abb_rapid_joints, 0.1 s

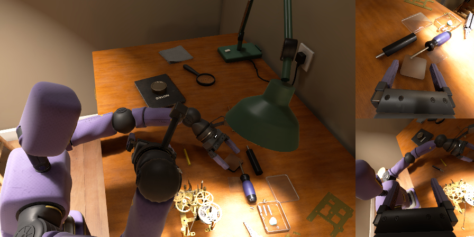R joints 130 36 -34 65 -56 107 7, 383 -119 1052, 6 87 -49, 88 -27 -39, 68. L joints 109 13 -75 41 -75 47 -30, 647 -1 788, 56 -64 -53, -75 -66 1, 68. Torso joints 67. Camera 337 -526 1494, 19 71 -68, 97 -26 0
T_ROB_R: MoveAbsJ [130.1,35.7,-33.8,64.8,-56.0,107.4,7.1], vmax, fine, tool0;
T_ROB_R: g_MoveTo 68.0;
T_ROB_L: MoveAbsJ [108.9,12.9,-75.2,41.0,-75.4,46.7,-29.9], vmax, fine, tool0;
T_ROB_L: g_MoveTo 68.0;
Set_torso [67.3];

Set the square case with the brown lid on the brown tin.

T_ROB_L: MoveAbsJ [107.7,10.9,-74.9,38.1,-75.0,45.8,-32.0], vmax, fine, tool0;
